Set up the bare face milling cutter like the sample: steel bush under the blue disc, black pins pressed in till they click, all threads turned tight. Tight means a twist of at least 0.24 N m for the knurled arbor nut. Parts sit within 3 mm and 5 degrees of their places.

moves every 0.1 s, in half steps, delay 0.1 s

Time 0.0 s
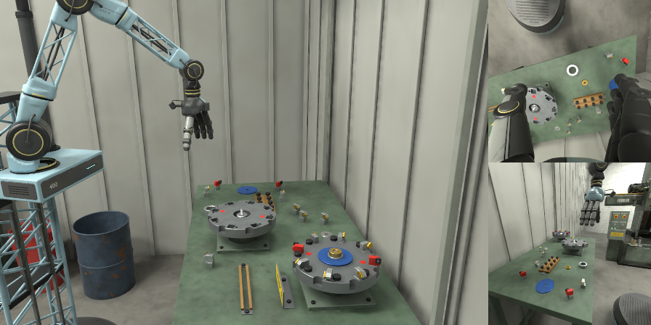C517 R449599653500600500527500596152t500408676i530590678m500590678r470590678e362463612

hold
Ri500503499r500503499
Ri500513494r500513494
Ri500520490r500520490
Ri500528483r500528483
Ri500522485r500522485
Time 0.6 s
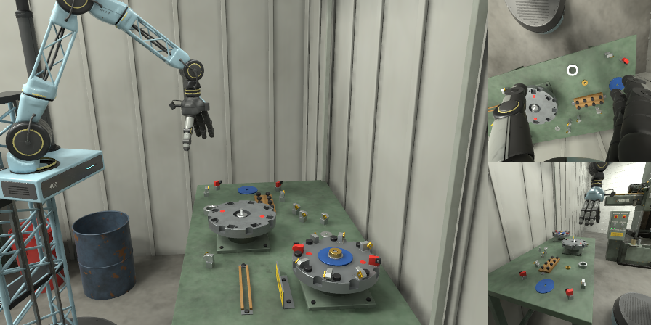C517 R449599653500600500527500596152t500408676i530606671m500590678r470606671e362463612

Ri500512491r500512491
Ri500506495r500506495
Ri500503497r500503497
hold
Ri500503498r500503498 B505500505
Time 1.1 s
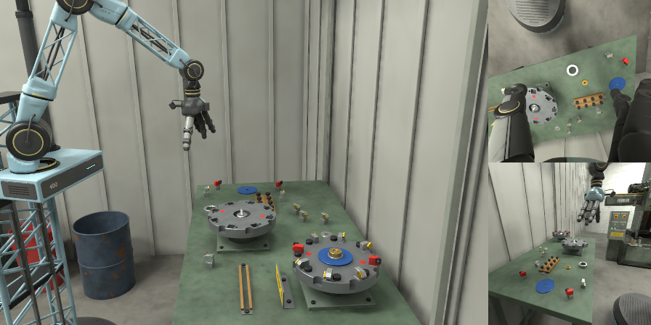C517 R449599653500600500527500596152t500407676i530622660m500590678r470622660e362463612

Ri500504496r500504496 B516500518
Ri500503497r500503497 B531501534
R504502501i500501499r500501499 B545502548
R502502504 B554503557
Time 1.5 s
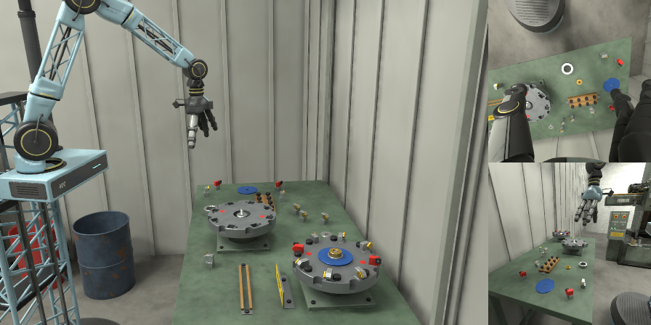C517 R455598664500600501519499598152t500407676i530625657m500590678r470625657e372463615

B556503560
R498500502 B553503557
B546502549
R498498498 B535501536
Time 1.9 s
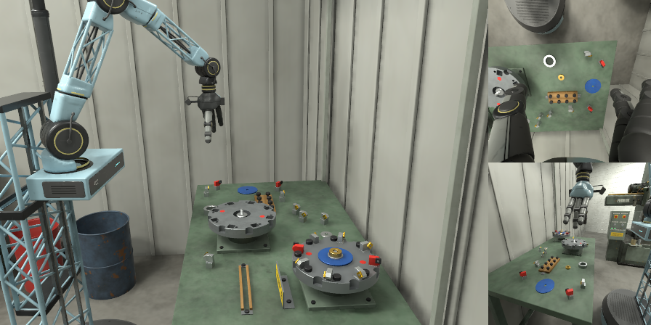C517 R463599683500600500503500600152t500407676i530625657m500590678r470625657e386463621

B520501520
hold
R496498497
hold
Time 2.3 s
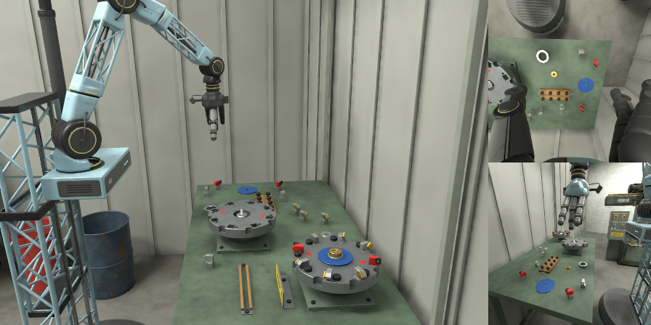C517 R465599689500600500498500600152t500407676i530625657m500590678r470625657e394463625

hold
hold
hold
R500496500t500502500m500499500
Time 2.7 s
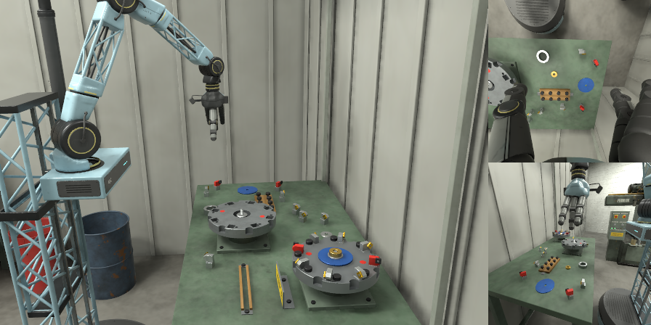C517 R465599689500600500498500600152t500407676i530625657m500590678r470625657e394463625

R500494500t500505500m500495500
R500488500t500508500m500492500
R500486498t500510500m500490500
R500488498t500510499m500490499
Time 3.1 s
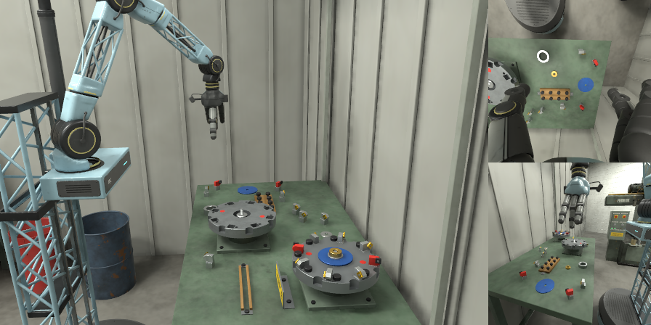C517 R465597689500600500498500600146t500414676i530625657m500583679r470625657e393463624

R499492496t500509499m500490499
R499500494t500507500m500490500
R497508490t500506500m500490500
R498516486t500506500m500489500
